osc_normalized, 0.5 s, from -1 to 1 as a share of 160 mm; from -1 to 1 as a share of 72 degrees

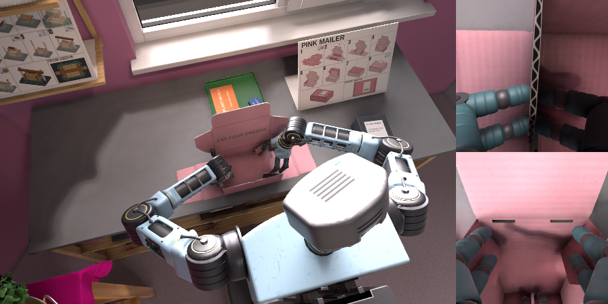R 427 -74 828, -1 25 -97, -100 -2 0, 89, tips 19 -53 131, 19 52 131, -19 54 131, -19 -51 131. L 430 149 779, 23 0 -97, 2 -100 0, 0, tips 19 6 106, 19 -7 105, -19 -6 107, -19 6 107. Base. Camera -7 205 1956, 41 -9 -91, -24 -97 -1

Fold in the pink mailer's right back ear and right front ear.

[0.001, 0.118, -0.010, 0.022, -0.004, 0.000, -0.62, 0.000, 0.000, 0.000, 0.000, 0.000, 0.000, 0.000, -0.008, -0.003, 0.000, -0.007, -0.004, 0.001, 0.002, -0.001, 0.000, 0.000, 0.000, 1.00, 0.000, 0.000, 0.000, 0.000, 0.000, 0.000, 0.000, 0.000, 0.000, 0.000, 0.000, 0.000, 0.000, 0.000, 0.000]
